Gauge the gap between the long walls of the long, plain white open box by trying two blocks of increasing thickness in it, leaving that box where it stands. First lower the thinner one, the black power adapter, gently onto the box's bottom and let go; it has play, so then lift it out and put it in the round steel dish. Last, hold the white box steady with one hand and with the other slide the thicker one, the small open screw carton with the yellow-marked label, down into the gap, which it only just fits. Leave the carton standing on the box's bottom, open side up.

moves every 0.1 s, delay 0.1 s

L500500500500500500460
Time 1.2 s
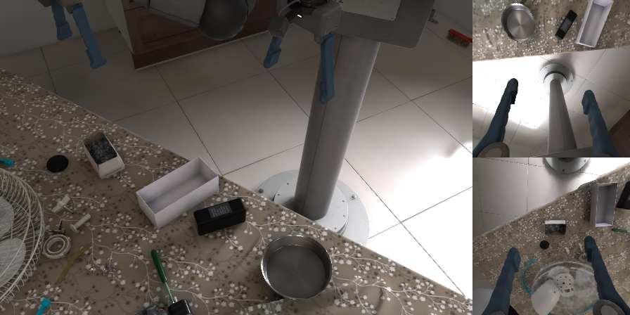C550 R421637438500600500570500428124e497603421 L534630405500600500430500572124e615565385

R499502500500496500500 L498504498500501501460
R498505500500491499500 L493511496499502502460
R496511500501482498500 L487523492498504503500
R494516500501472497500 L479535488498506505460
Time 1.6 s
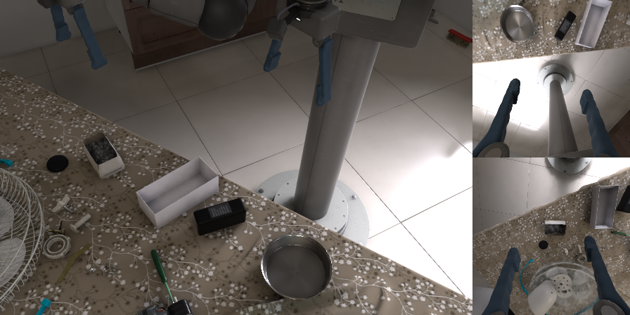C550 R421638438501600500574500433124e497603421 L533632404499600500431499573106e615566385

R493521500500465496500 L474545484497508507478
R492523500500460496500 L470550481496509508500
R491524501499459496500 L469552480496509509500
R491524500499458496500 L468553481496509509500
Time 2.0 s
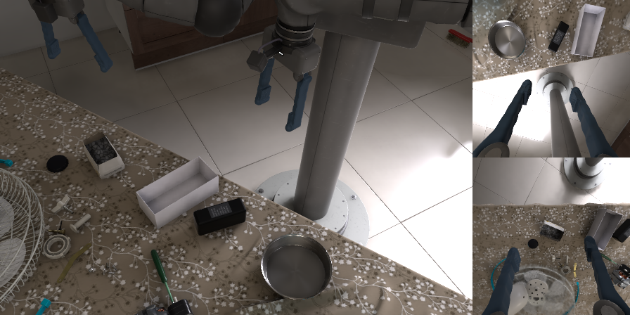C550 R419645438505600502595496469124e495602422 L524648399491600496439497579070e611574382

R491524500498459495500 L469553480495509509500
R492524500498459495500 L468553481495510509500
R491524501498459495500 L468553480494510509500
R491524500497459495500 L468553480494509509500
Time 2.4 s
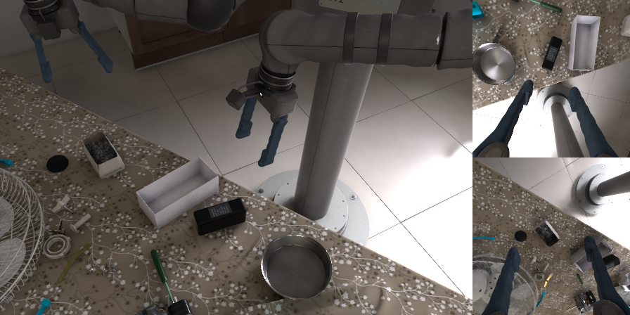C550 R415654438510599504598489519124e491600423 L513666392481598493448496586070e606587380

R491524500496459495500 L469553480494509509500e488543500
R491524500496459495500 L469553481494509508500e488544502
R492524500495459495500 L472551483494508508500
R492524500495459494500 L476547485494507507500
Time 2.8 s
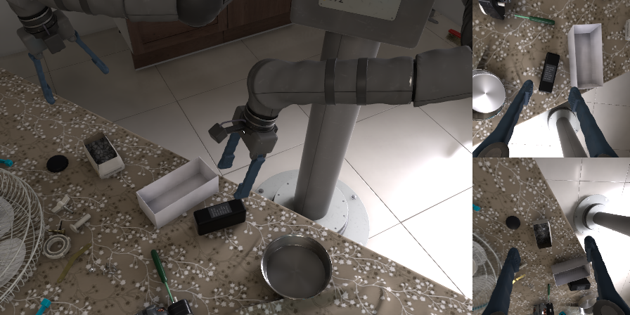C550 R412663438515599506575485564124e486599425 L502685385471595489459498591070e602602380

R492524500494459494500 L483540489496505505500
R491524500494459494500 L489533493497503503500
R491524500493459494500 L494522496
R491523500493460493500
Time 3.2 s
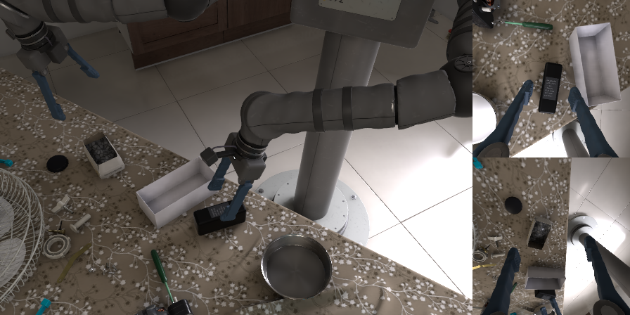C550 R409671438519598508533486593124e480598428 L496699381466593487464500593070e598613382

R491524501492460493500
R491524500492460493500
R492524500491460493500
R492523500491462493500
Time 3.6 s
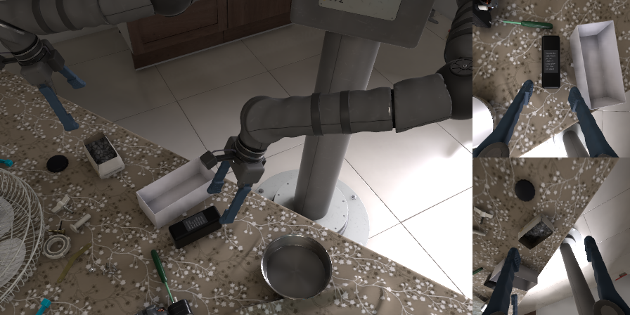C550 R406680438524596510484494598124e473598433 L496700381465593487464500593070e597615382

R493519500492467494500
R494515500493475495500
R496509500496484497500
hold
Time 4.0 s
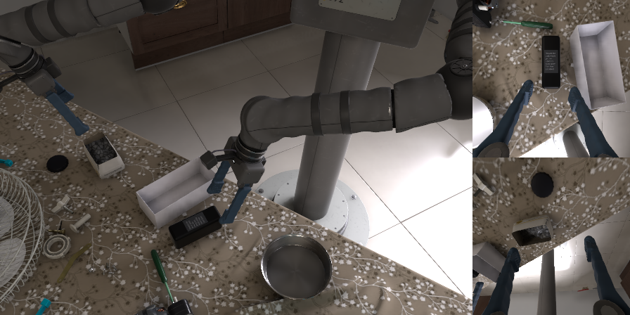C550 R404686438528595511448505585124e466600437 L496700381465593487464500593070e598615382

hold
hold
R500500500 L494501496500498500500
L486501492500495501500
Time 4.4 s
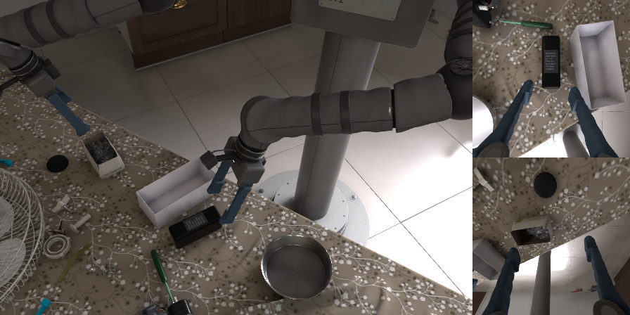C550 R404687438528595511445506583124e465601438 L496700381465593486464500593070e598615382

L474502486500492501500
L467502483500490501500
L469506484500490500500
L476511487500492500500
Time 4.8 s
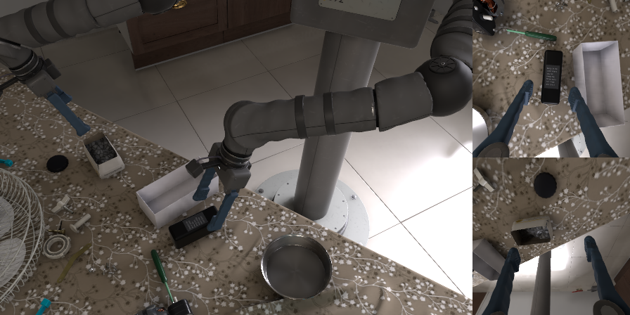C550 R404687438528595511445506583124e465600438 L487701376466593484455499589070e591616386

L486516492499495500500
L493517496
L498512499499499501500
hold
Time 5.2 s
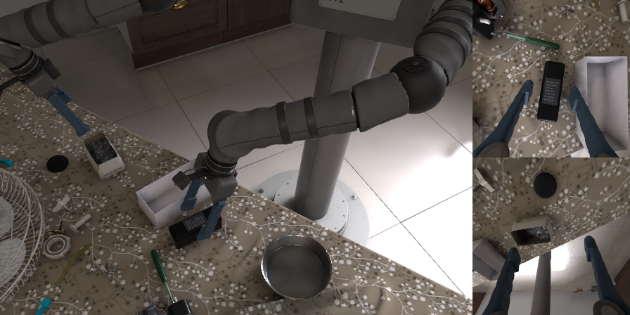C550 R404687438528595511445506583124e465600438 L482706373468593482450500587070e583621392

hold
hold
L500500499500500500460
L500500499500500500460
L500500500500500500460
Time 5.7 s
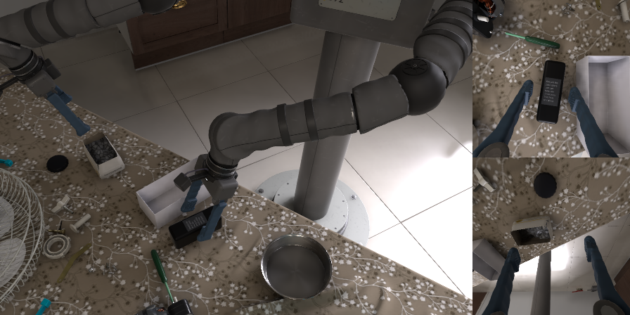C550 R404687438528595511445506583124e465601438 L482707373467593481450500587070e583622392

hold
L500500500500500500460
L500500500500500500490
L500500500500500500490
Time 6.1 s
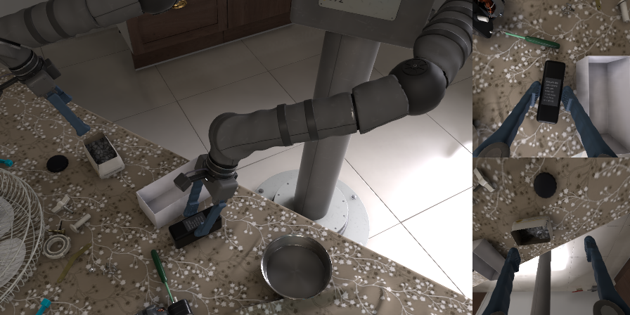C550 R404687438528595511445506583124e465601438 L482707373467593481450500587041e583622392

L500500500500500500490
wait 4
L500492500
L500482500
L499465499
L499453502
L496450513500498500500e500471496
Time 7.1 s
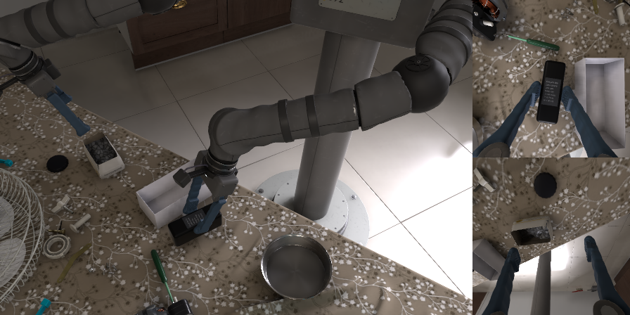C550 R404687438528595511445506583124e465601438 L482702373467593481450500587041e584618391

L492456528500495500500
L487472544500492501500
L484487553499491501500
L484498554499491501500
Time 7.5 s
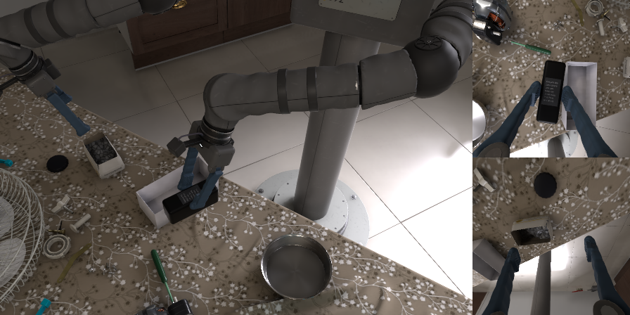C550 R404687438528595511445506583124e465601438 L480687381468592479446500584041e582609391

L485503548499492501500
L489507534500494501500
L493510522
L497509511501498501500
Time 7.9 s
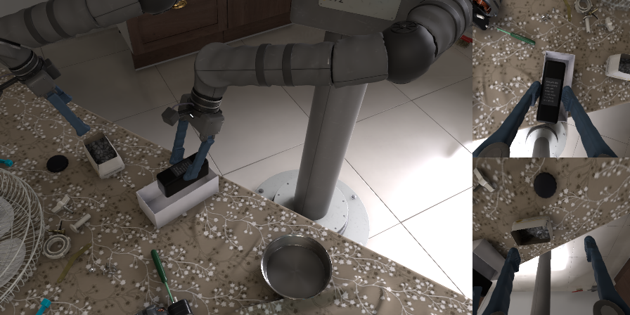C550 R404687438528595511445506583124e465601438 L474687398469592475437500578041e574607397

hold
hold
hold
L500505500498500499500
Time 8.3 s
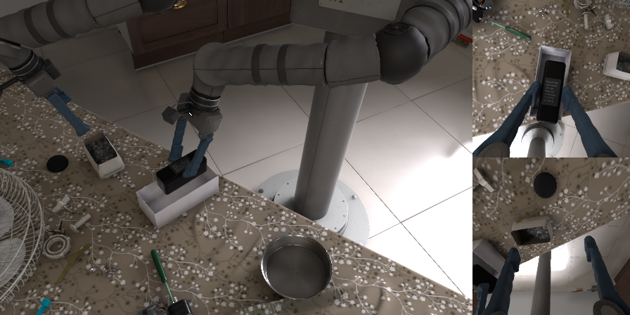C550 R404687438528595511445506583124e465601438 L473690401469592475436499577041e573609399

L500511500496500499500
L500518500495500498500
L500521500494500498500
L500521499495500498500
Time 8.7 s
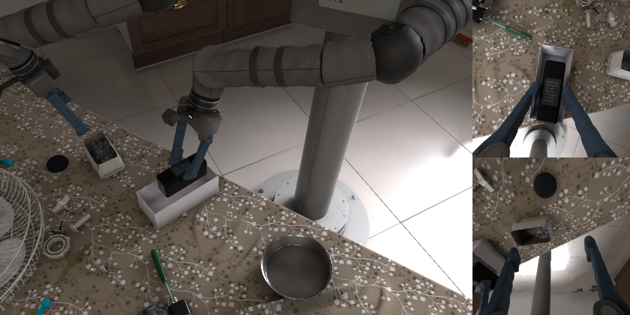C550 R404687438528595511445506583124e465601438 L473693401470591472436502577041e571610400

L500518500495501498500
L501511500
hold
L500500500
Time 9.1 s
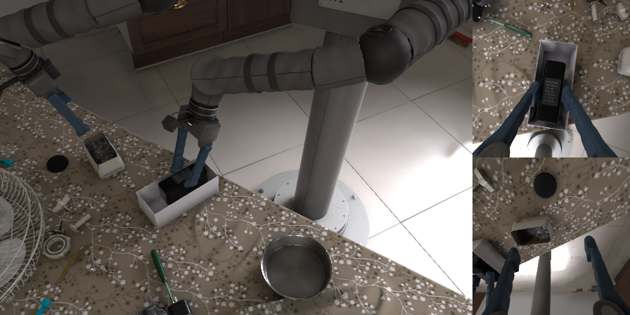C550 R404687438528595511445506583124e465601438 L473700400472590467437508577041e568613404

hold
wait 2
L500501500500499501500
L500504499
L500506499
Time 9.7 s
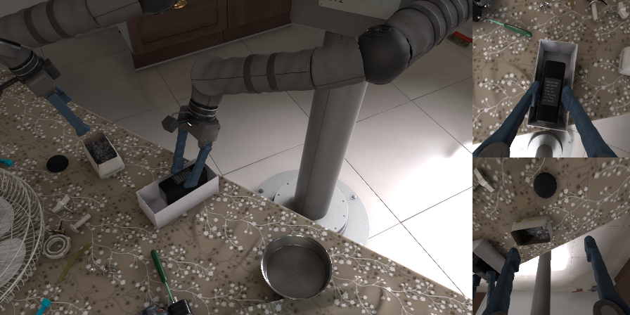C550 R404687438528595511445506583124e465601438 L473700400472590467437508577041e568614404

L500506499500499500500
L500506501
L500506501
L500506501
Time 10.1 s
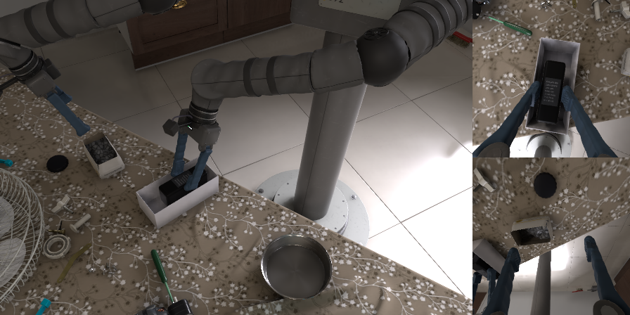C550 R404687438528595511445506583124e465601438 L473703400472590467436508576041e568615404

L500506500
L499506500
L500506499
L500506499
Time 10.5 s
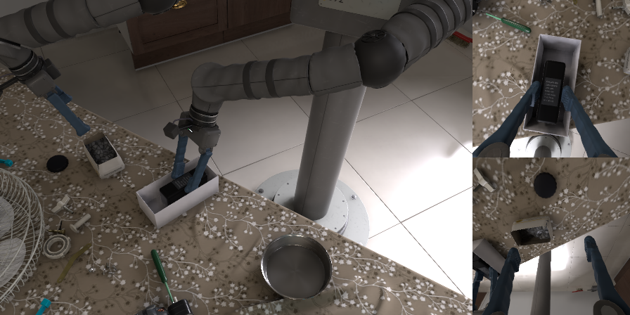C550 R404687438528595511445506583124e465601438 L473705400472590467436508576041e568617405

L500499500
hold
hold
hold
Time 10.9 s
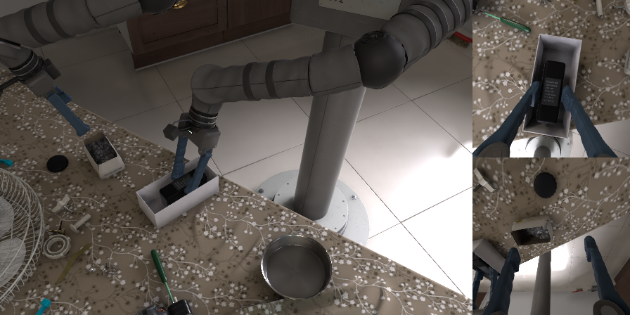C550 R404687438528595511445506583124e465601438 L473706400472590467436508576041e568617405

hold
hold
L501500500500500500510
hold
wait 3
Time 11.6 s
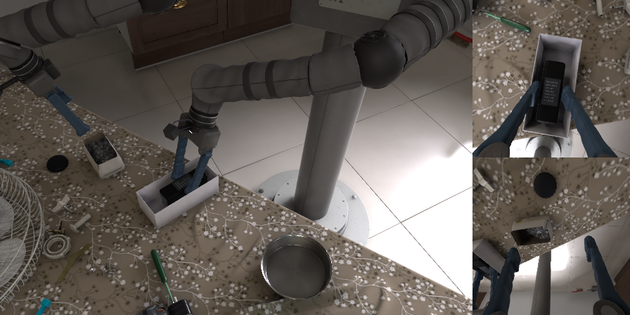C550 R404687438528595511445506583124e465601438 L473706400472590467436508576045e568617405

L500500500500500501497
hold
hold
L500500500500500500500
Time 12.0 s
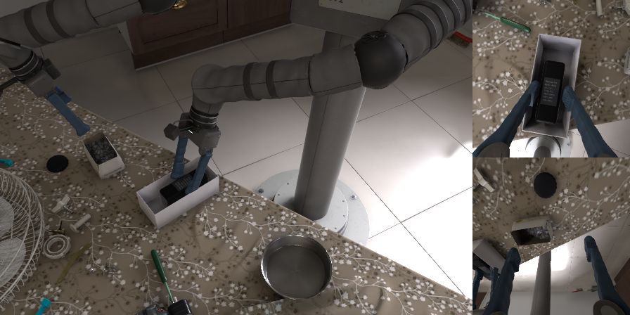C550 R404687438528595511445506583124e465601438 L473706400472590467436508576046e568617405

hold
hold
L500495500
L500490500
L500486500502500501500
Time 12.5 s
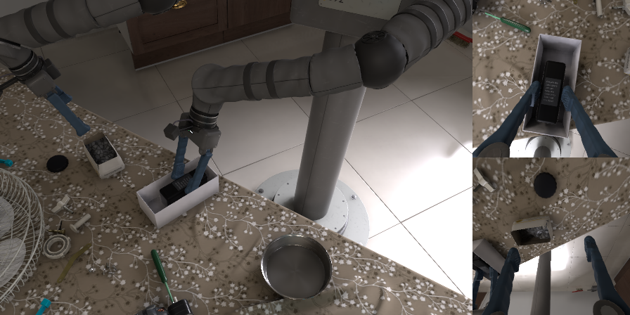C550 R404687438528595511445506583124e465601438 L473705400472590467436508576043e568617405

L501486500504500502500
L501488500506501502500
L500490500506501502509
L500493500
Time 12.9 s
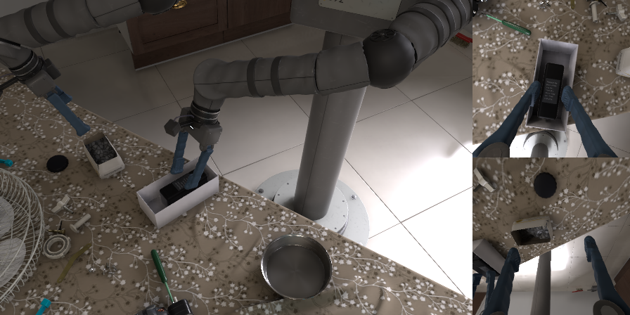C550 R404687438528595511445506583124e465601438 L473700400470591471436503577043e570614402

hold
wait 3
L500500500500500500492
hold
hold
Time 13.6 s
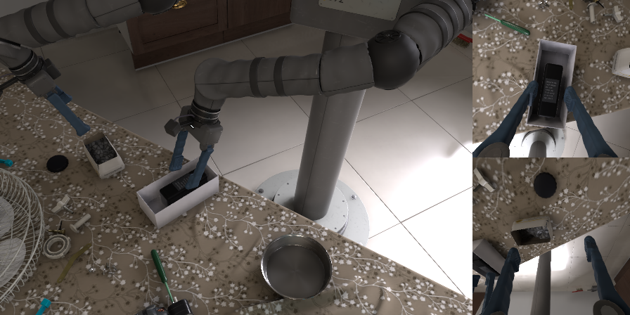C550 R404687438528595511445506583124e465601438 L473699400469591474436500577052e571614400

hold
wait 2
L500501500
L499503499501500500500
L499506499
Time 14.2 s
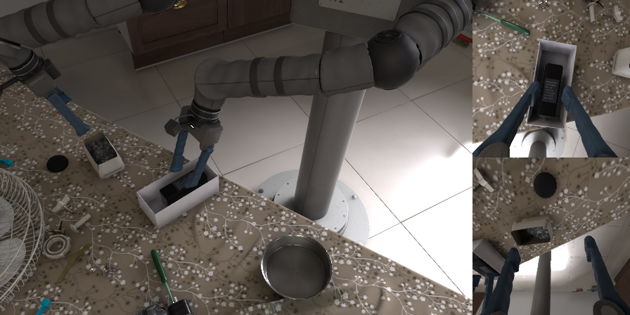C550 R404687438528595511445506583124e465601438 L473699400469591474436500577044e571614400

L499507500
L500507501
L500507500
L500507499
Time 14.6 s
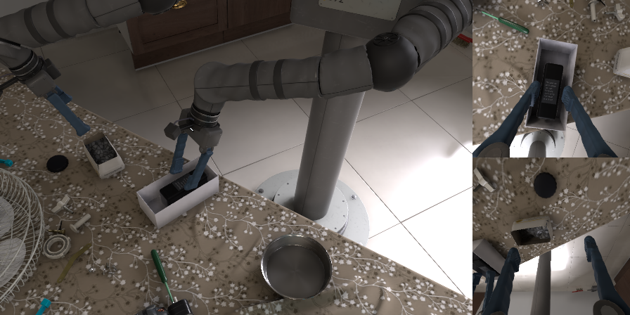C550 R404687438528595511445506583124e465601438 L473701400469592475436500577044e571615401

L500507500
L500507500
L500508501
L500508500
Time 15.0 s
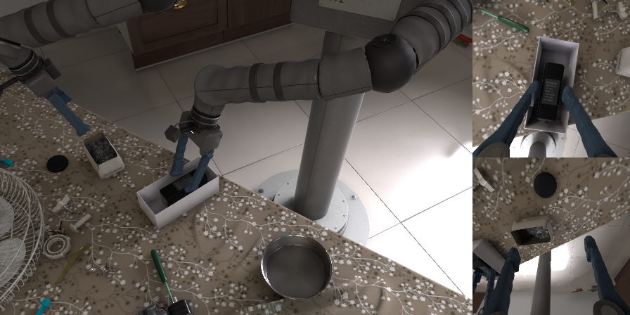C550 R404687438528595511445506583124e465601438 L473703400469592474436500577044e571617401

L500507500
L500507500
hold
hold
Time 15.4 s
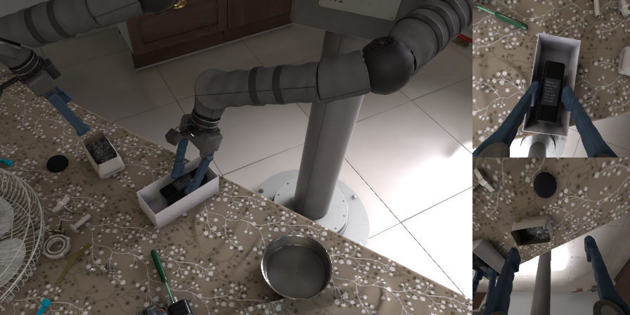C550 R404687438528595511445506583124e465601438 L473706400469592474436500577043e571618402

hold
L500501499500500500490
L500500499500500500490
L500500499500500500490
hold
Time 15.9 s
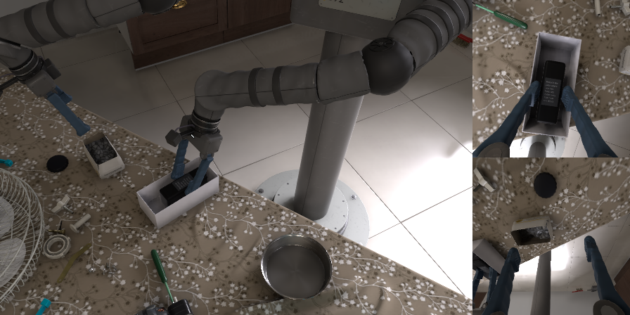C550 R404687438528595511445506583124e465601438 L473706400469592475436500577043e571619402

L500500499500500500490
L500500499500500500490
L500500499500500500490
hold
hold
